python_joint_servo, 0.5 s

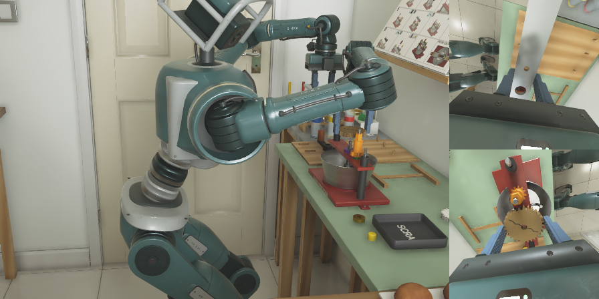R joints 109 17 -91 92 -72 93 -12, 428 -13 174, 0 1 -100, -100 4 0, 78. L joints 125 51 -104 102 -66 98 -42, 431 242 219, 0 0 -100, 100 -3 0, 39. Torso joints 264. Base. Camera -144 -1285 579, 16 93 -33, 99 -17 1
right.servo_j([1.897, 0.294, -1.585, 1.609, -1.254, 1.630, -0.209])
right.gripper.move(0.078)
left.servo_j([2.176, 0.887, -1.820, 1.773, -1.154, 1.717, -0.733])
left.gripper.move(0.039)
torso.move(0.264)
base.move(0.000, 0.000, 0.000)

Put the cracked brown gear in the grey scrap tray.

right.servo_j([1.965, 0.428, -1.543, 1.642, -1.194, 1.721, -0.325])
right.gripper.move(0.068)
left.servo_j([2.175, 0.886, -1.820, 1.774, -1.155, 1.716, -0.731])
left.gripper.move(0.030)
torso.move(0.265)
